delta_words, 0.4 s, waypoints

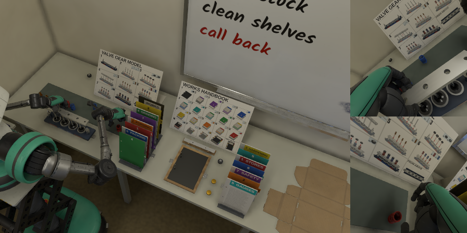R -284 1477 1058, 0 100 1, 65 -1 76, 31, tips 16 15 108, 16 79 108, 7 43 74, -10 40 66, -21 39 59. L -588 1437 1091, 3 100 1, -46 2 -89, 32, tips 16 -21 125, 22 -68 126, 4 -68 125, -13 -68 121, -28 -64 109. Base. Camera 1576, 2 80 60, 100 -3 0

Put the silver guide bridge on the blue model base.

R right 0t500500500i500500500m500500500r500500500l500500500 L down 27 away 1 tipaway 0 close 15t499470491i499517495m500509497r500505499l500500500 B500500500
